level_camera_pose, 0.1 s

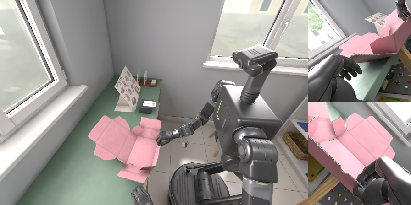R 69 820 600, -31 95 6, -95 -31 4, 0, tips 16 42 123, 20 55 124, 4 52 125, -12 49 121, -28 53 110. L -36 841 291, -32 79 52, 42 61 -67, 58, tips 15 -10 124, 21 -83 126, 4 -83 125, -13 -83 121, -27 -85 109. Base. Camera 1611, 2 61 79, 100 -3 0
R517705400469595506405469504000t500500500i500500500m500500500r500500500l500500500 L491710323468579552542561433058t500500500i500500500m500500500r500500500l500500500 B500500500

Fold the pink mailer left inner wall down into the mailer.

Rt502526486i500487494m501489494r500497498 L491711323468579552542561433057t501500500r501500500
